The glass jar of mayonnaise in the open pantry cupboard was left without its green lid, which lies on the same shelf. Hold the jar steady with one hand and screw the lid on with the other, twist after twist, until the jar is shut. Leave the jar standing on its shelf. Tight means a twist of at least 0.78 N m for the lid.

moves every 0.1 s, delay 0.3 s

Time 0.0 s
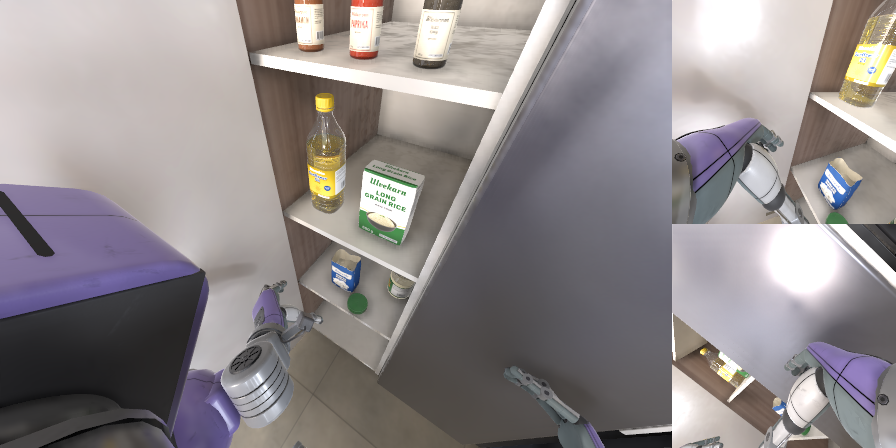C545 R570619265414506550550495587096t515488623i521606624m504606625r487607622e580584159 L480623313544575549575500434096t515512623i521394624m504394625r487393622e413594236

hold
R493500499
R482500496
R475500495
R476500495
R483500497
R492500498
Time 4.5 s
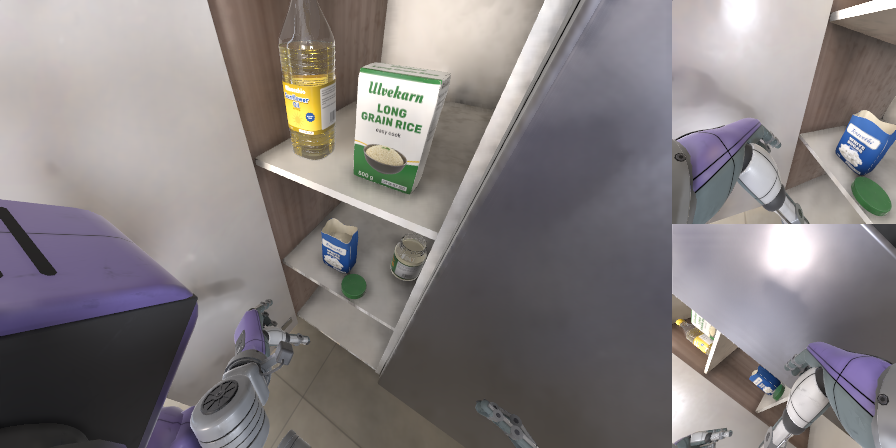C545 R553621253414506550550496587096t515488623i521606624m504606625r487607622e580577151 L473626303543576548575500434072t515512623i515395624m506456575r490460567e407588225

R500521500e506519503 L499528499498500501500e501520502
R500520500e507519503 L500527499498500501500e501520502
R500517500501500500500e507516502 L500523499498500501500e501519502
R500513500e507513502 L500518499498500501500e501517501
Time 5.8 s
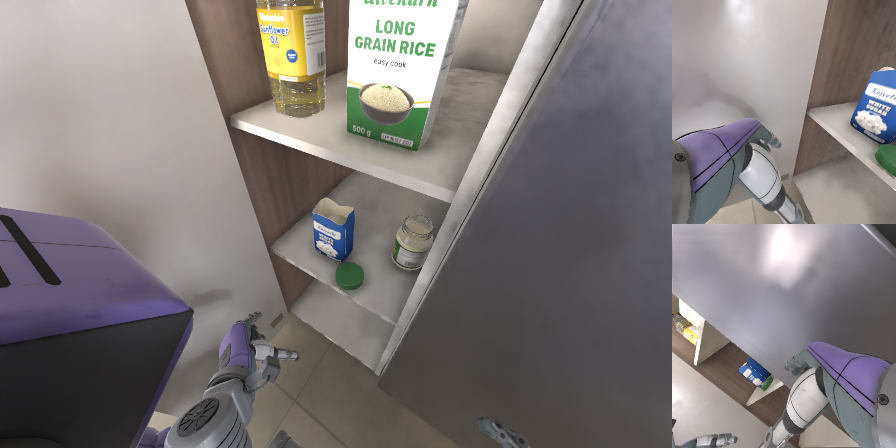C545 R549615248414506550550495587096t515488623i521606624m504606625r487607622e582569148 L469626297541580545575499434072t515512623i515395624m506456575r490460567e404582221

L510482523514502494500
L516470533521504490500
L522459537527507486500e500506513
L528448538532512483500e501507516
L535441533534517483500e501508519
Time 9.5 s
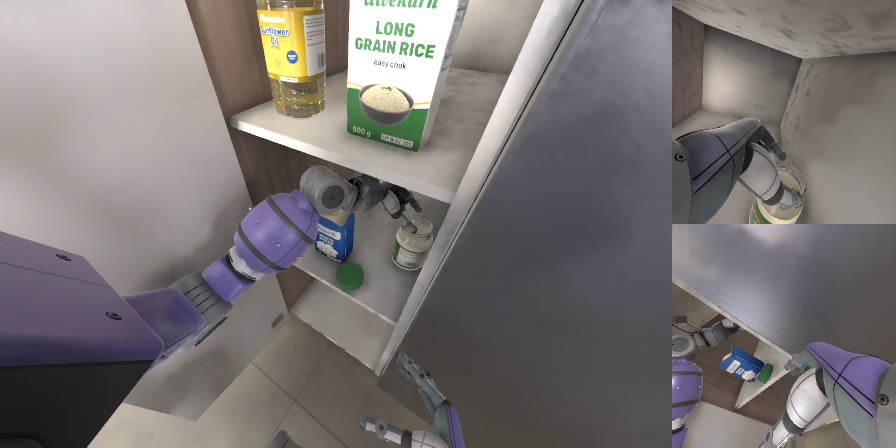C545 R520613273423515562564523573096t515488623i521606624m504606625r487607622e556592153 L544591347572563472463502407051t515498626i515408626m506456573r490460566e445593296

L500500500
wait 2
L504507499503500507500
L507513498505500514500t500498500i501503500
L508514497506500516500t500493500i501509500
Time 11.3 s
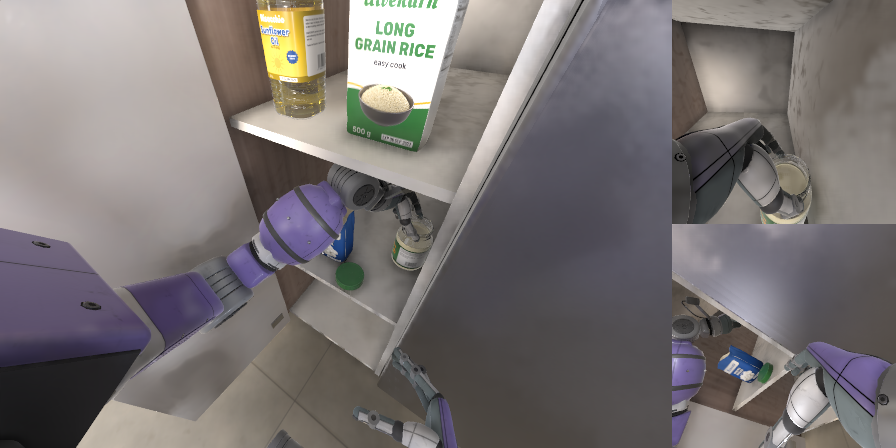C545 R519614274424516563565524572096t515488623i521606624m504606625r487607622e555592154 L547598347555580478463500407038t516491625i515419625m506456569r490459562e451590300

L499500500500498500500m500500497r500499497
L498498500500496500500
L495497499500493500500t500469495i504529494m500500497r500499498
L491496497500492500500
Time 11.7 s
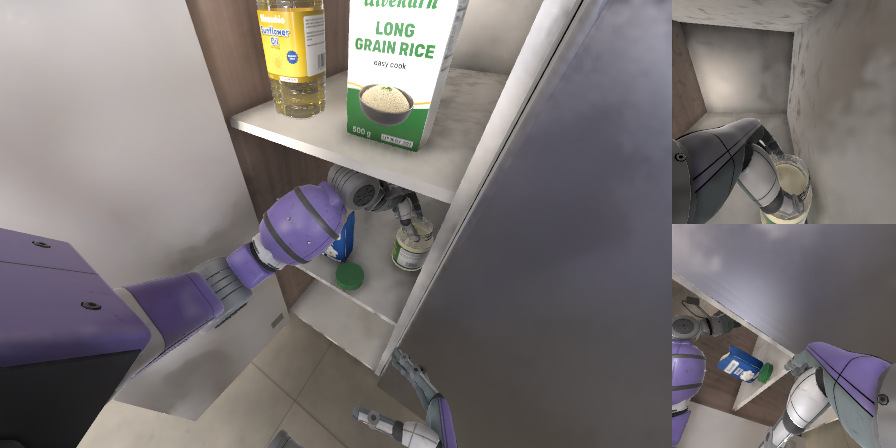C545 R519614274424516563565524572096t515488623i521606624m504606625r487607622e555592154 L547598347555580479464500407038t516491625i514420625m506456567r490459559e451591300

L483495494500490500500m500499498r500499498
L475496492500489500500
L472498491500489500500
L473500491500489500500t505470495i502530493r500499500
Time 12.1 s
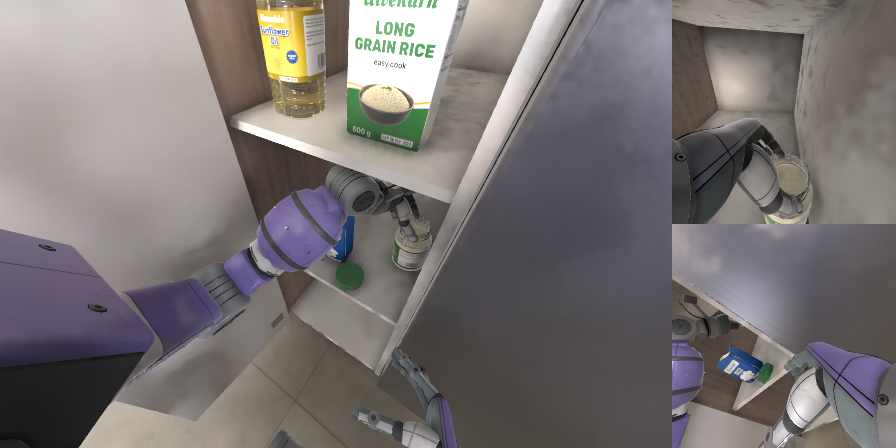C545 R519614274424516563565524572096t515488623i521606624m504606625r487607622e555592154 L542597345558580486477500403038t512491625i516419626m506456563r490458556e449593297

L480502493500490501500
L487504495499491501500t508470495
L494506496499494501500
L498506497498496501500
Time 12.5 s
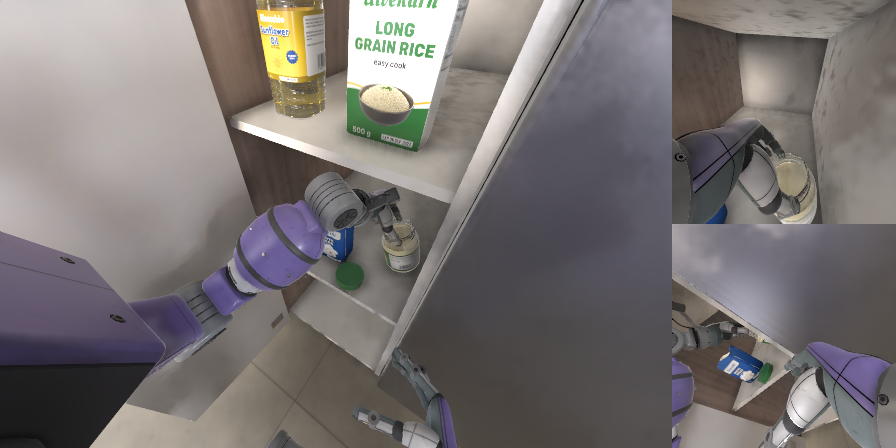C545 R519613274424516563565524572096t515488623i521606624m504606625r487607622e555592154 L533597343560580495490501400038t511490624i516419626m506455563r490457556e442596290

L500506498
hold
L500505498498500502500
hold
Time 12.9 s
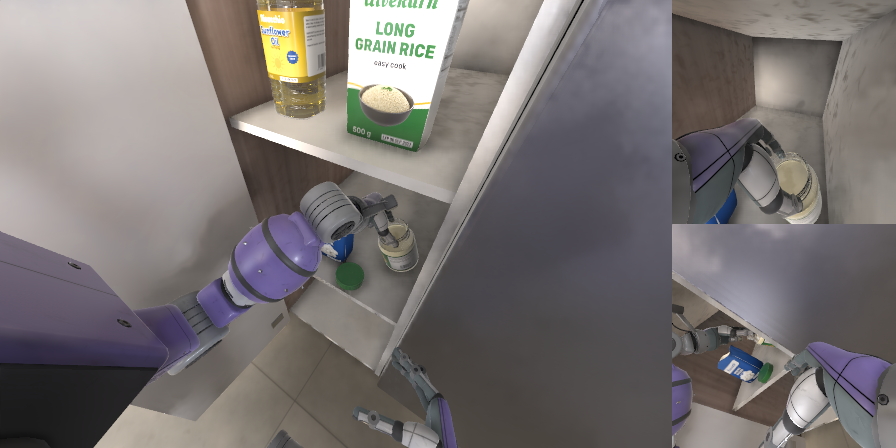C545 R519614274424516563565524572096t515488623i521606624m504606625r487607622e555592154 L531597343560580500497502400038t515490625i516418625m506455563r490457556e443598288

hold
Lt501470495
Lt500485499i501516498
L500506499t499500500i501500500
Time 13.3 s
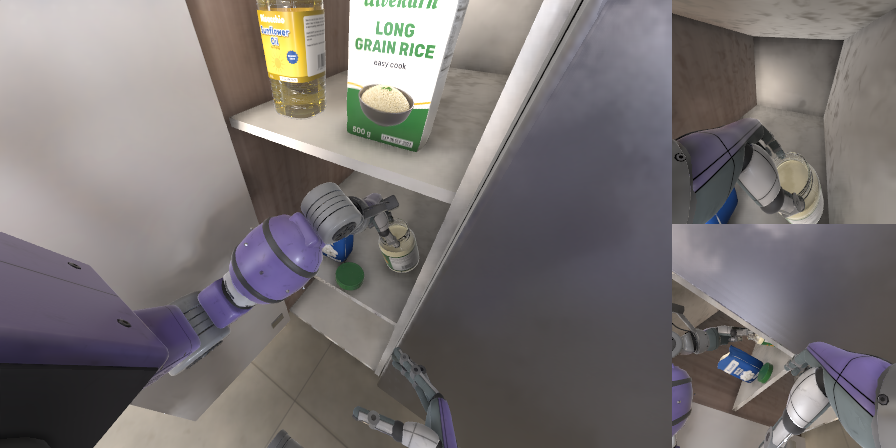C545 R519614274424516563565524572096t515488623i521606624m504606625r487607622e555592154 L531598343560580500498502400038t518491625i516419625m506455563r490457556e443598288

Lt499501500i500499500
L500504500t499501500i500499500
L501501500t499502500i500499500
Lt499502500i500498500
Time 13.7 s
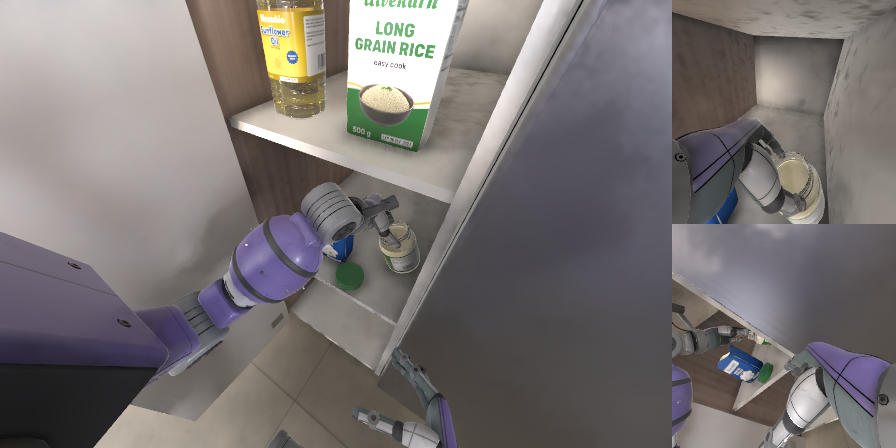C545 R519614274424516563565524572096t515488623i521606624m504606625r487607622e555592154 L531598342559580500498501400041t519492625i516417625m506455563r490457556e443598288

L501499500t499507500i500492500m500501505r500502504
L500498500t498511500i499487500m500500506r500503506
L497496499501497499500t498509500m500500506r500503507
L492493498502492498500m500500506r500501505
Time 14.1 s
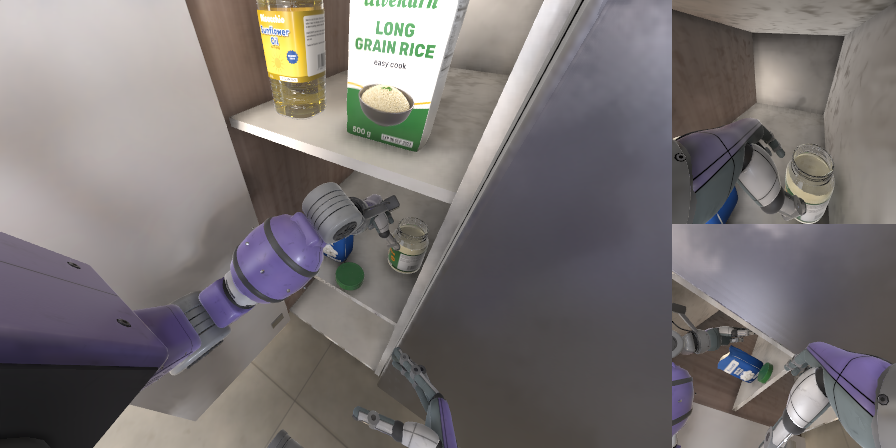C545 R519613274424516563565524572096t515488623i521606624m504606625r487607622e555592154 L531599342559581499498500400046t517495625i516414625m506456564r490457557e443598288

L488492495503487497500m500501505r500500504
L486492491504483497500e502509483
L486495486503480497500m500500502e505511479
L487497483503480496500
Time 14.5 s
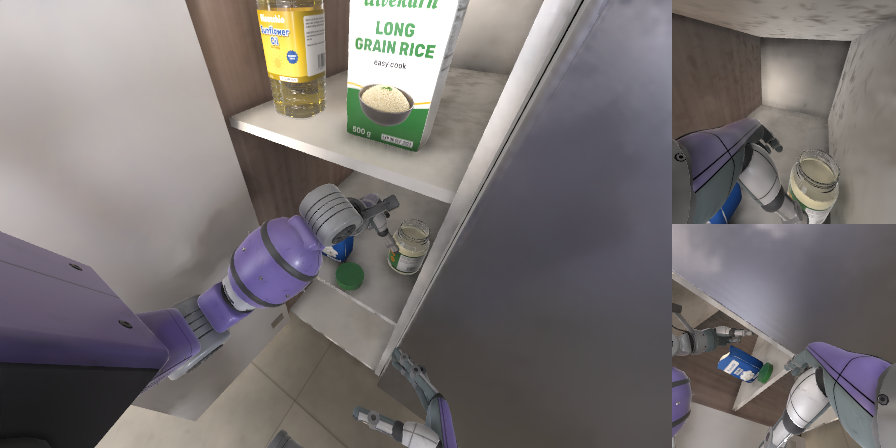C545 R519614274424516563565524572096t515488623i521606624m504606625r487607622e555592154 L527595341561579510511503401059t515504625i515403625m506456573r490460565e443599285

L488502480502480496500
L489506477502479496500t500499500
L489510476501479495500
L489515476500479495500e506508467
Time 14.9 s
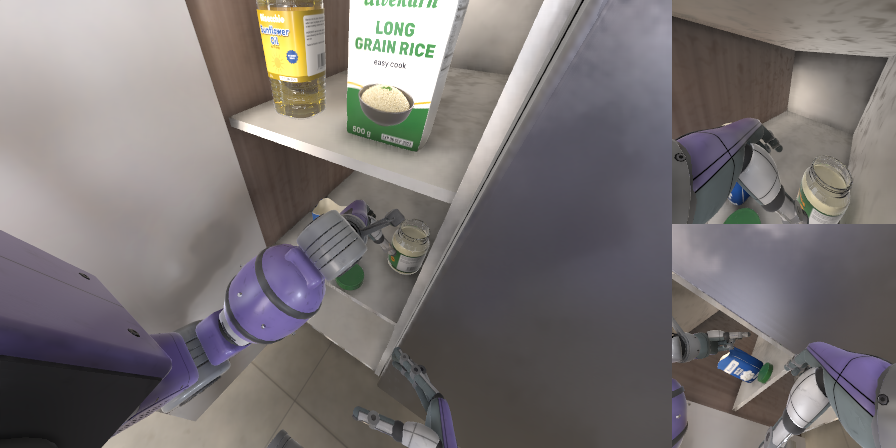C545 R519613274424516563565524572096t515488623i521606624m504606625r487607622e555592154 L522594336560575528536506407059t515504625i515403625m506456574r490460566e446604275

L488519481500480496500e499504480
L486523484500479497500e498502483
L484526490500479497500e499502480
L482528497500480497500e502502480
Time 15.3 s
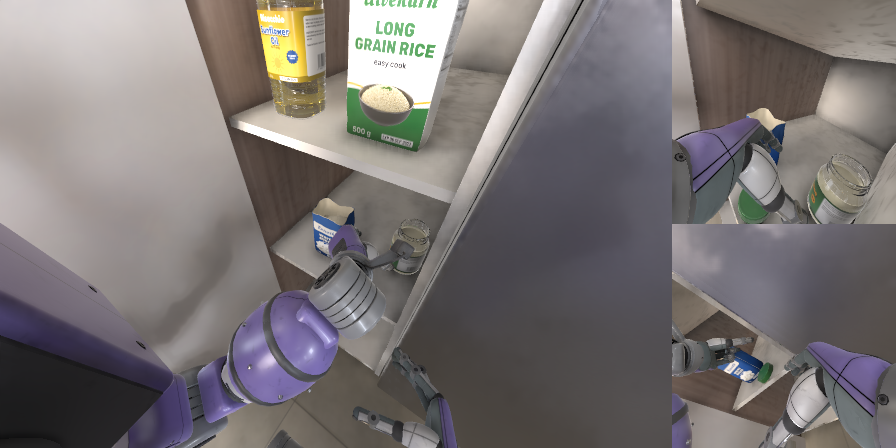C545 R519613274424516563565524572096t515488623i521606624m504606625r487607622e555592154 L517600327554571545562503422058t515503625i515403625m506456574r490460566e448607262

L482527504499482499500e502502486
L484521508499486500500
L489514507500491500500
L494507504500496500500
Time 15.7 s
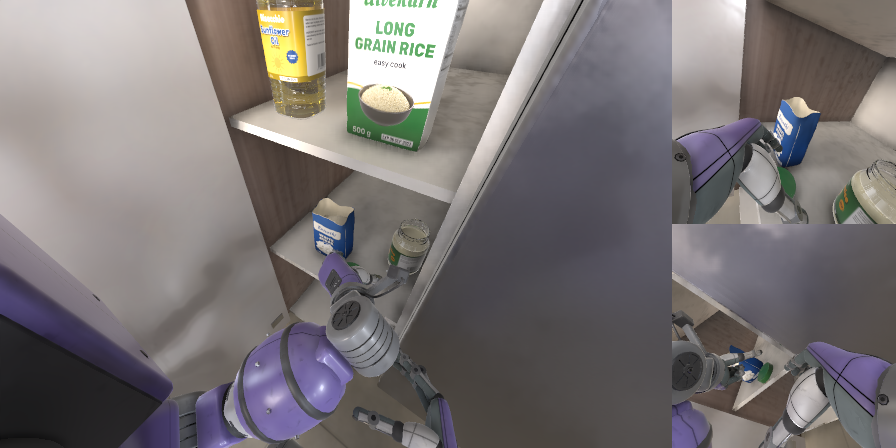C545 R519613274424516563565524572096t515488623i521606624m504606625r487607622e555592154 L509612327540569560583500444058t515503625i515403625m506456574r490460566e448608255

L498502502
hold
hold
hold
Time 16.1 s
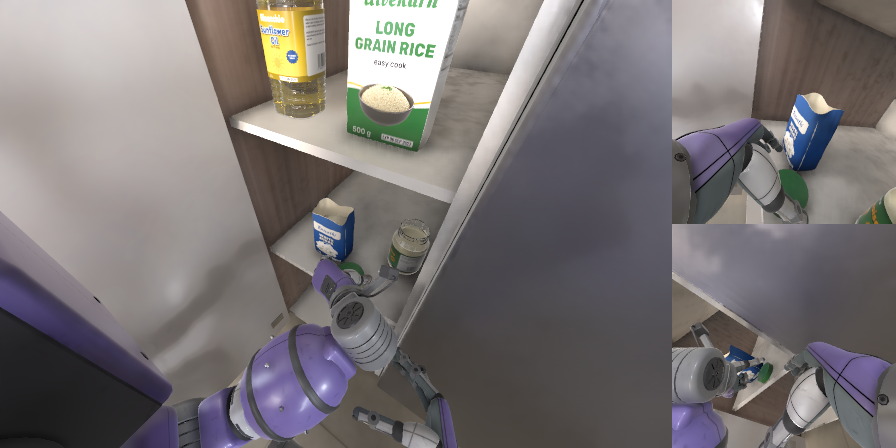C545 R519613274424516563565524572096t515488623i521606624m504606625r487607622e555592154 L506614328537569562586500449058t515503625i515403625m506456574r490460566e448608254

L503494496498504502500
L505488493495509505500
L507484492493514507500
L509482493492517508500
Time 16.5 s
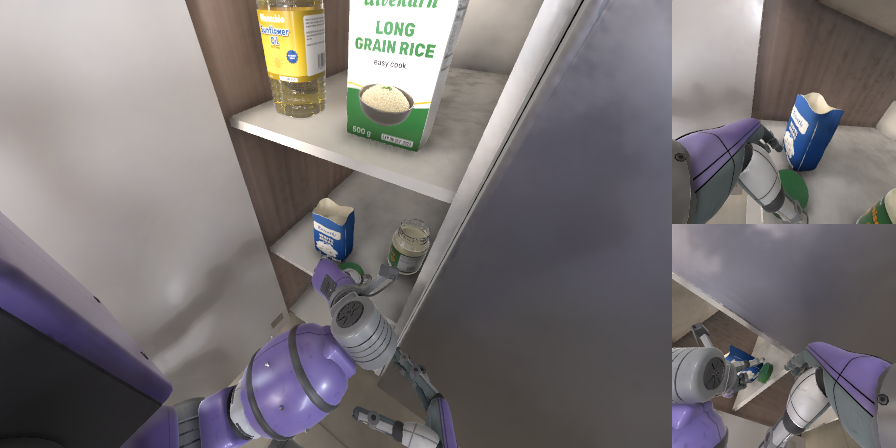C545 R519613274424516563565524572096t515488623i521606624m504606625r487607622e555592154 L507614328537570561585500447058t515503625i515403625m506456574r490460566e448608254

L510482495492518508500e502498520
L510483498493519508500
L510485502495520506500
L511486505495520505500
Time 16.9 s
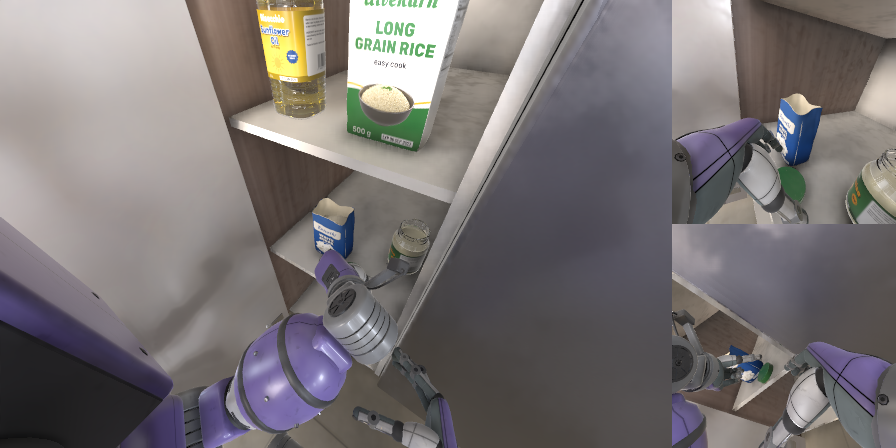C545 R519613274424516563565524572096t515488623i521606624m504606625r487607622e555592154 L511606324541581542569502427058t515503625i515403625m506456574r490460566e449608260

L512487510496521504500
L513489514498521502500e495493526
L514491517499521499500
L514492519499521498500
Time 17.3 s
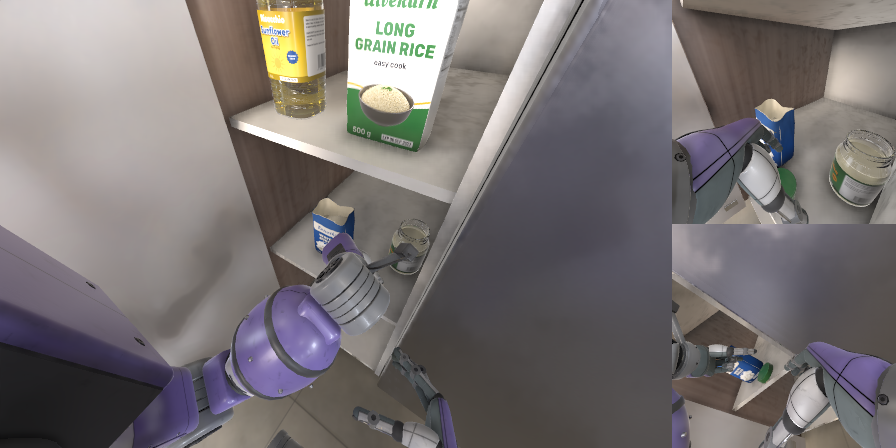C545 R519614274424516563565524572096t515488623i521606624m504606625r487607622e555592154 L516601326545586523544502410058t515503625i515403625m506456574r490460566e450606269

L516493522499522496500
L517494522500521494500
L518495523500520492500
L519495522500519490500
